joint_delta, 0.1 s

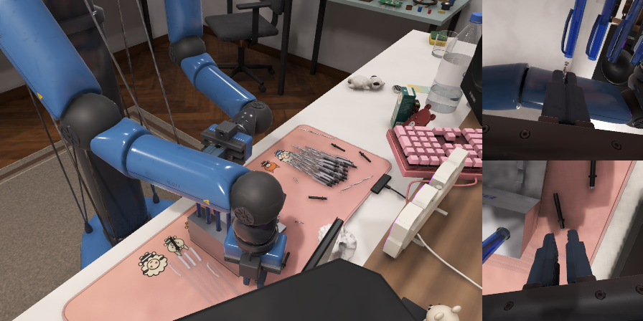R joints -10 26 67 4 -94 76, 577 -109 791, -3 6 -100, 91 42 0, 15. L joints -14 -7 95 94 -65 -94, 416 -80 939, 18 -98 5, 98 18 0, 4. Torso joints 674. Base. Camera 792 -404 1375, -50 58 -64, 76 65 1

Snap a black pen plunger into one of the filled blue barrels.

R497505462500532492500 L501503486505498488497 B500500500
